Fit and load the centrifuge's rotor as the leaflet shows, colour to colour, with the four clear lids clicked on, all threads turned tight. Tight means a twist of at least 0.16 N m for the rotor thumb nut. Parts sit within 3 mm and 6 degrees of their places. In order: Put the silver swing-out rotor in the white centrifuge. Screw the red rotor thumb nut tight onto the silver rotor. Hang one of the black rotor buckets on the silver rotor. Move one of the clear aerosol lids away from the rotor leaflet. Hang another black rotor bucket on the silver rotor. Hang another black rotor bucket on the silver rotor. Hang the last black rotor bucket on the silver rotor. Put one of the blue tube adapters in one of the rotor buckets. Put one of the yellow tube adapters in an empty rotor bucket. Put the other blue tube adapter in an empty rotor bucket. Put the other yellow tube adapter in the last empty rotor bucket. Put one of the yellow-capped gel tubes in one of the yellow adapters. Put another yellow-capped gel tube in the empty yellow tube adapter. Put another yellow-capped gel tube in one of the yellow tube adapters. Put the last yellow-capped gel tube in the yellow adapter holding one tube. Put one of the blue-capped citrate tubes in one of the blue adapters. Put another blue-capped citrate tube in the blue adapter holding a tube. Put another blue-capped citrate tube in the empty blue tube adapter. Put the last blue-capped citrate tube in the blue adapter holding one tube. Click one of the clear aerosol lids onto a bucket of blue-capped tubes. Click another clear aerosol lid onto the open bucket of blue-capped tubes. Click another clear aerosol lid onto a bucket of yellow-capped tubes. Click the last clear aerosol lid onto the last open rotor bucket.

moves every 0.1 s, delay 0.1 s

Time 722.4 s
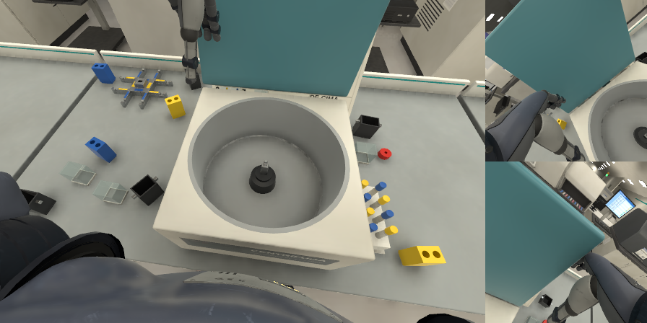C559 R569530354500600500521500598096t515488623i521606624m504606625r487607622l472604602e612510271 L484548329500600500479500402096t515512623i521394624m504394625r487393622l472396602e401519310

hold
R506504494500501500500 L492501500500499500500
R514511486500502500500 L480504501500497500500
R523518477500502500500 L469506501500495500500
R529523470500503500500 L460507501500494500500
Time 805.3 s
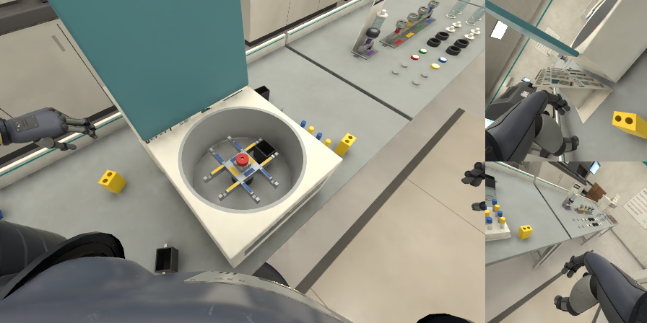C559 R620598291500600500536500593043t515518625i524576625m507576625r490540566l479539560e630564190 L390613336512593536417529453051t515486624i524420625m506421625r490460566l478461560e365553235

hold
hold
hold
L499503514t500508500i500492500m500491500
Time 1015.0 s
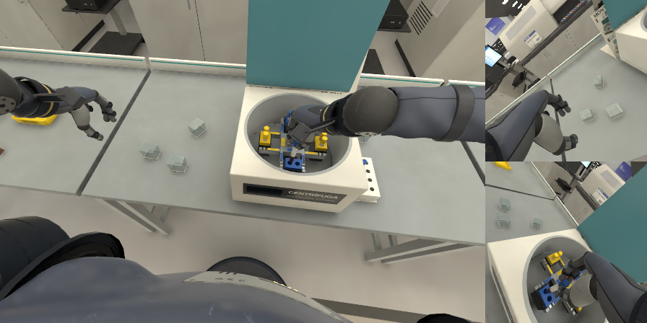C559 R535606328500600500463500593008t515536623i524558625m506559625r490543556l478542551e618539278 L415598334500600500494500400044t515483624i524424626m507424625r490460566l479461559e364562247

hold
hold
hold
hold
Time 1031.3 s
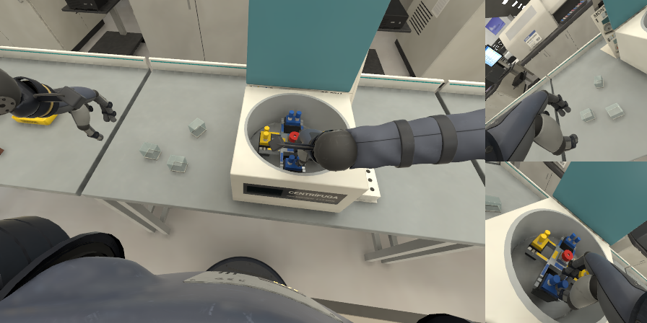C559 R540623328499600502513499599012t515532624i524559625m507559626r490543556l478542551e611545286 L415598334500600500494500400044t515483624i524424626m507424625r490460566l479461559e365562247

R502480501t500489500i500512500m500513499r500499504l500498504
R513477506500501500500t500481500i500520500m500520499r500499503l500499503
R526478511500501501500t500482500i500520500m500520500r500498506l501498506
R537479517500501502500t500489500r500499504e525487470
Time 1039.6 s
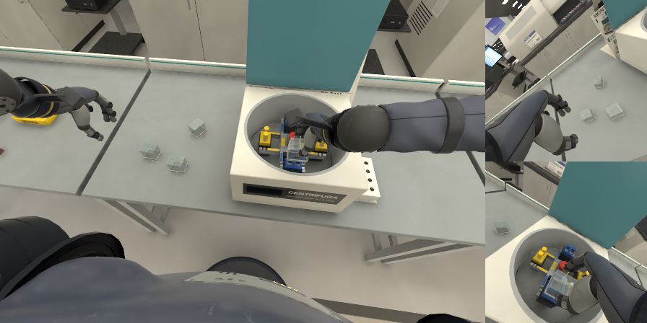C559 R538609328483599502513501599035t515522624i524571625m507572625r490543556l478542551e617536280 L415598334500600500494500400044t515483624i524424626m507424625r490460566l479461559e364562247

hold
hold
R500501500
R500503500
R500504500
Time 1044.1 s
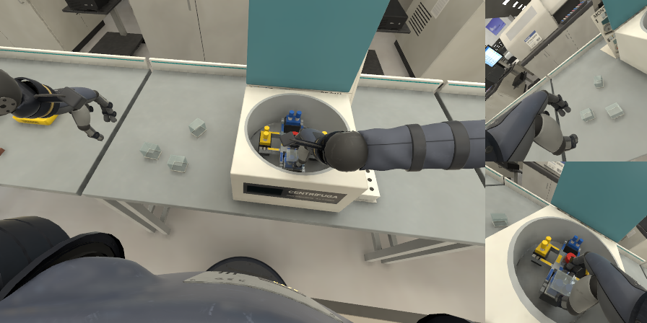C558 R538623329482598503514499599034t515521624i524570625m506570624r490543556l478542551e616547283 L415598335500600501494500400044t515483624i524424626m507424625r490460566l479461559e365562248

hold
R500505500t502525493i498489497m500489496 L508502511500495500500t500503500i500497500m500497500
R500496499t501510498i499496499m500496499 L517504521500490500500t500508500i500492500m500492500
R500495501t500499500i500501500m499500500 L524507529499486500500
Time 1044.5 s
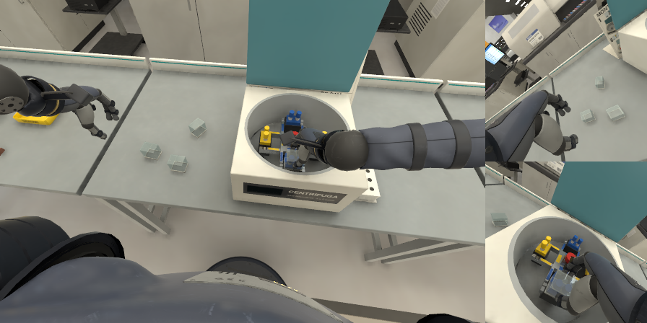C558 R538623329483599502514500599035t515521624i524571625m506571624r490543556l478542551e616547283 L417598337500600501499501400047t515484624i524422626m507422625r490460566l479461559e365561250

R501493501t500498500i500501500m500501500 L528509531499484500500
R500485499t500497500i500502500m500502500 L528512533500482500500
R502478498t500497500i500504500m500504500e503483495 L527515535501481500500
R515475496500502499500t500495500i500506500m500506500r500498503l500499501e511480485 L525520538501482500500
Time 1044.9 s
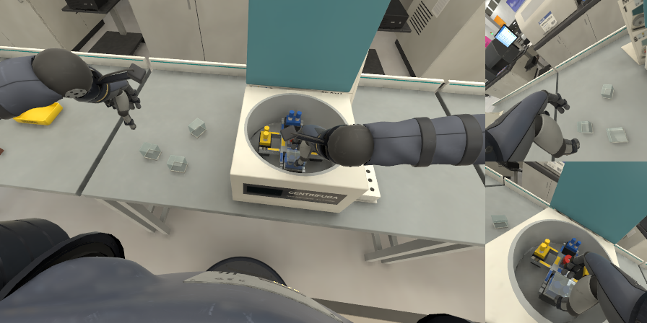C559 R538618328483598502514500599040t515518624i524573625m506573625r490543556l478542551e616544282 L429603351500600499524499403059t515490624i524416626m507416625r490460566l479461559e368549275

R530476493499504498500t500496500r500498506l501498505e521483472 L522525540500483500500e535483560
R542477491499506498500t500498500r500499504l500499504e526486462 L523526539500482500500e539489556
R548479488500506498500r500500503l501498504e527488456 L525526537501482500500e545497550
R549481486499505497500r500500502l501498503 L526525534501482500500
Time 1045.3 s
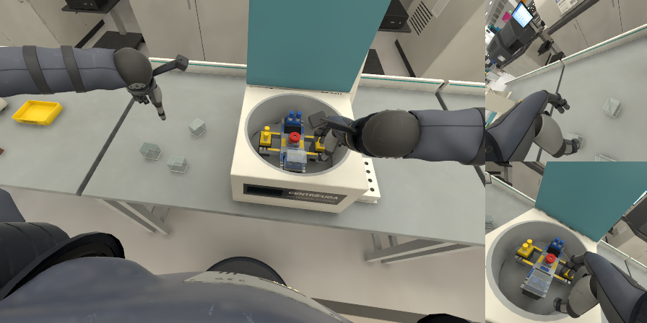C559 R552608325486599503521500598050t515514624i524578625m506579625r490541561l478540555e624537270 L439614368500600499549499413059t515490624i524416626m507416625r490460566l479461559e383541301

R549483486499503497500l501499503 L526525533500481500500
R550487486499501497500r500500502 L527526533500482499500
R551491485499500497500r500500502 L526528530501483500500
R551494483499499496500r500500502l500500501 L520532522501487500500e542519522
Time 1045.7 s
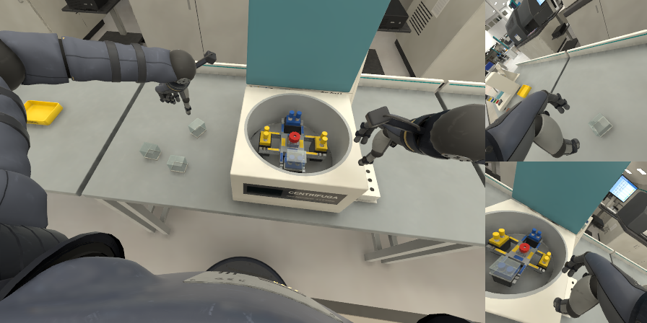C559 R574601319490599502524500597050t515514624i524578625m506579625r490541564l479539558e635537247 L450625383500600499571499430059t515490624i524416626m507416625r490460566l479461559e405545320

R549495480499499496500r500500502l500500501 L513534514501491500500e532520514
R547495475499500497500m500501500 L505529507e519516507
R545496471499502497500 L500522502
R543496468500504497500 L499512500
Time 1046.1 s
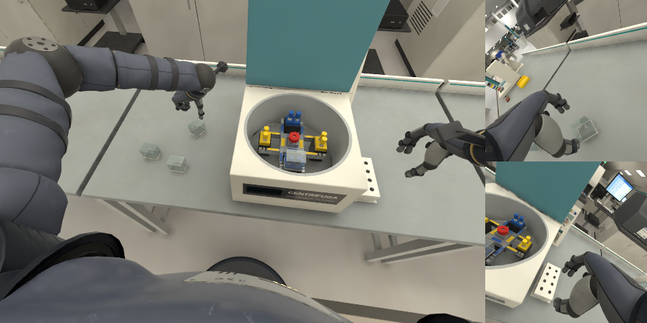C559 R596599309494600501524500597050t515514624i524578625m506579625r490541566l478539559e638546220 L455639388500600500579500438059t515490624i524416626m507416625r490460566l479461559e419554326

R541497467499505497500e488533449 L499506499500500500500
R538497468499506497500e485531456 L500501500
R533497472499505497500e485526462
R526499478499504498500e487517472
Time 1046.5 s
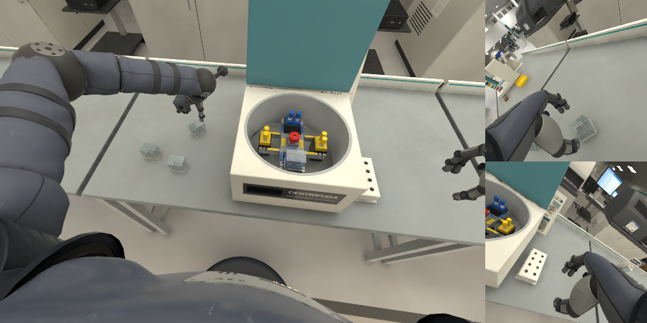C559 R613597295498600501532499595050t515514624i524578625m506580625r490541566l478539559e634560198 L455641388500600500579500438059t515490624i524416626m507416625r490460566l479461559e420556327

R518500484499503499500e490512482
R509500492499502499500
R503500498
hold
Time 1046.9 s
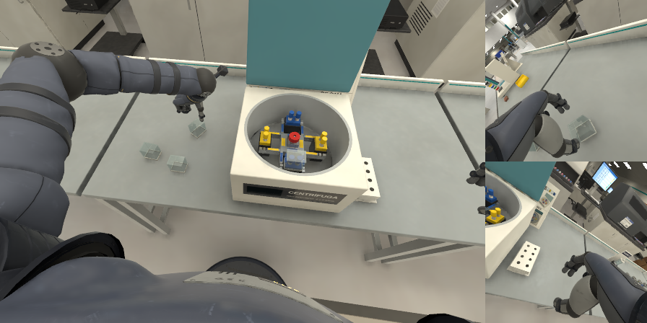C559 R620597289500600500535500593050t515514624i524578625m506580625r490541566l478539559e629565189 L455641388500600500579500438059t515490624i524416626m507416625r490460566l479461559e420556327

hold
L499512498
L498523497
L498525498
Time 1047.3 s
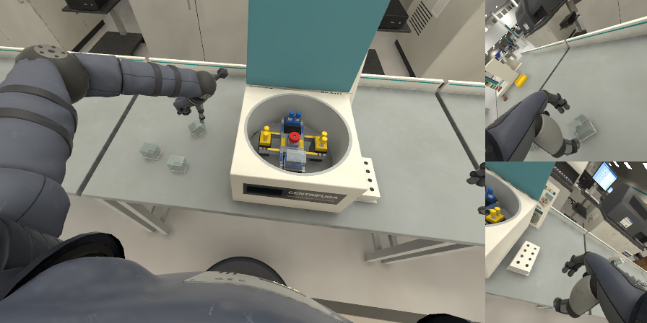C559 R620597289500600500535500593050t515514624i524578625m506580625r490541566l478539559e629565189 L455645388500600500579500438059t515490624i524416626m507416625r490460566l479461559e420557327

L500521500
L500517500
L500512500
L500507500
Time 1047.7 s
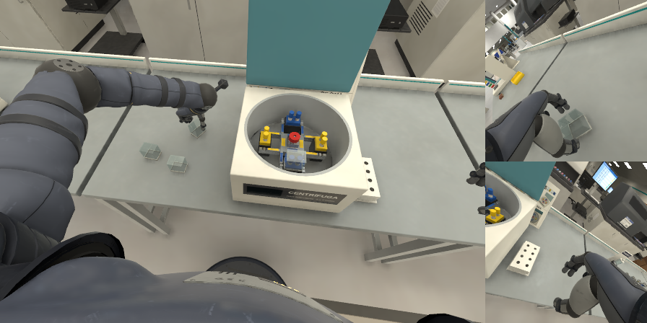C559 R620597289500600500535500594050t515514624i524578625m506580625r490541566l478539559e629565189 L455653387500600500579500438059t515490624i524416626m507416625r490460566l479461559e422563326

L500504500e503499501
hold
hold
hold
